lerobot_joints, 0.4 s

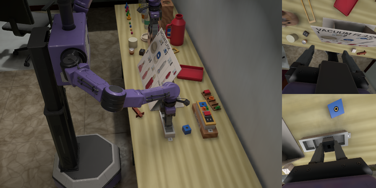R joints 96 58 64 94 68 81 12, 520 -324 66, 1 0 -100, 0 -100 0, 34. L joints 154 16 21 94 -2 -80 45, 518 202 317, 0 0 -100, 0 -100 0, 94. Torso joints 823. Base. Camera 249 -1343 1185, 9 74 -67, 99 -12 0
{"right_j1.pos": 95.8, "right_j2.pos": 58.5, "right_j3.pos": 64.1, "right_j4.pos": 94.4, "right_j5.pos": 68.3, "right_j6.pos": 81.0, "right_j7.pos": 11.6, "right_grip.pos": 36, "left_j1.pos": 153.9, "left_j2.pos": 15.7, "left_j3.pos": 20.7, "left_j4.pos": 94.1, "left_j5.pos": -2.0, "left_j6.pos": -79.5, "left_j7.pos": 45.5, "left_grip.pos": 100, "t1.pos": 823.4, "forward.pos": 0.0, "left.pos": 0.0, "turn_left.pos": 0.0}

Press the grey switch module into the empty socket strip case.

{"right_j1.pos": 93.2, "right_j2.pos": 57.2, "right_j3.pos": 63.9, "right_j4.pos": 92.5, "right_j5.pos": 68.7, "right_j6.pos": 78.0, "right_j7.pos": 12.6, "right_grip.pos": 26, "left_j1.pos": 153.5, "left_j2.pos": 15.6, "left_j3.pos": 20.8, "left_j4.pos": 93.6, "left_j5.pos": -1.9, "left_j6.pos": -79.6, "left_j7.pos": 45.4, "left_grip.pos": 100, "t1.pos": 823.3, "forward.pos": 0.0, "left.pos": 0.0, "turn_left.pos": 0.0}
